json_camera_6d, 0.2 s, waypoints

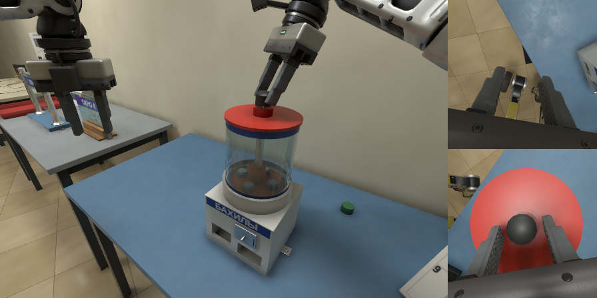R 83 -106 404, -39 85 35, -22 -46 86, 48. L -253 -42 398, 0 88 47, 98 -8 16, 42. Base. Head -4 28. Camera 481, 0 -88 -47
{"right": {"position": [0.083, -0.106, 0.404], "rotation": [-0.895, -0.259, -0.364, -0.219, -0.457, 0.862], "gripper": 0.048}, "left": {"position": [-0.253, -0.042, 0.398], "rotation": [-0.180, -0.461, 0.869, 0.984, -0.085, 0.159], "gripper": 0.042}, "base": [0.000, 0.000, 0.000], "head": [-0.069, 0.488]}

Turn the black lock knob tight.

{"right": {"position": [0.082, -0.105, 0.404], "rotation": [-0.941, -0.133, -0.311, -0.219, -0.460, 0.860], "gripper": 0.048}, "left": {"position": [-0.253, -0.042, 0.398], "rotation": [-0.180, -0.461, 0.869, 0.984, -0.085, 0.159], "gripper": 0.042}, "base": [0.000, 0.000, 0.000], "head": [-0.069, 0.488]}
